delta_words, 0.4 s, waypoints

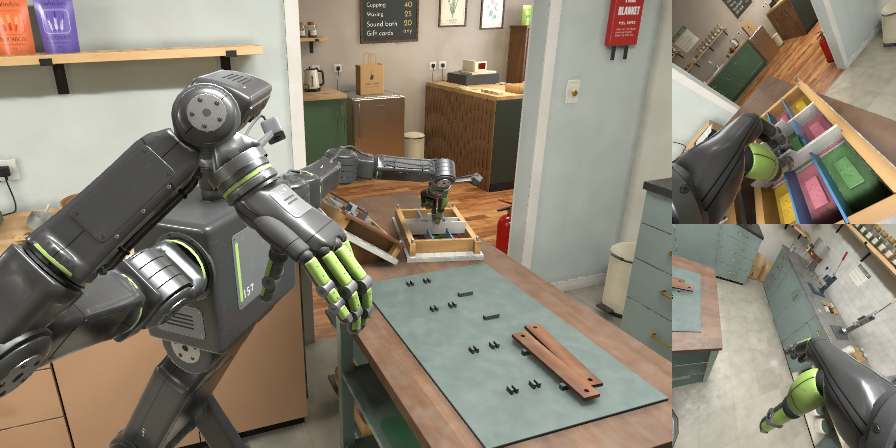R -33 290 512, 0 100 0, 92 0 -40, 96, tips 15 -12 123, 21 106 124, 4 106 125, -13 107 122, -28 104 102. L 305 597 1562, -2 100 9, -1 9 -100, 0, tips 15 -39 124, 24 -53 125, 6 -53 125, -10 -43 56, -22 -42 51. Base. Camera 687, -1 36 93, 100 3 0

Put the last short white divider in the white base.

R right 0t500500500 L left 1 down 10 near 2 tipaway 1t501480492i498509496m499511494r500500500l500500500 B500500500
